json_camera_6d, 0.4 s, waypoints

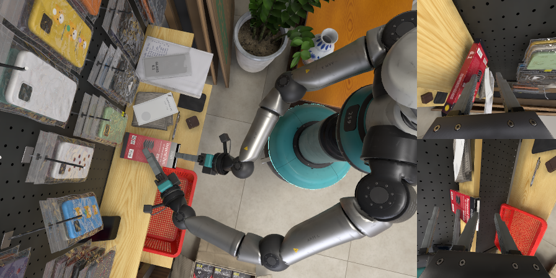R -87 60 1012, -83 -11 55, 53 21 82, 37. L -189 49 944, -52 -78 36, -14 -34 -93, 44. Camera 1002, -1 -12 -99
{"right": {"position": [-0.087, 0.060, 1.012], "rotation": [0.202, -0.972, 0.117, 0.526, 0.208, 0.825], "gripper": 0.037}, "left": {"position": [-0.189, 0.049, 0.944], "rotation": [-0.844, 0.533, -0.063, -0.144, -0.337, -0.930], "gripper": 0.044}}

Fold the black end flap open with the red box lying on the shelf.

{"right": {"position": [-0.087, 0.059, 1.015], "rotation": [0.203, -0.972, 0.115, 0.531, 0.208, 0.821], "gripper": 0.037}, "left": {"position": [-0.189, 0.050, 0.958], "rotation": [-0.844, 0.533, -0.056, -0.152, -0.338, -0.929], "gripper": 0.044}}
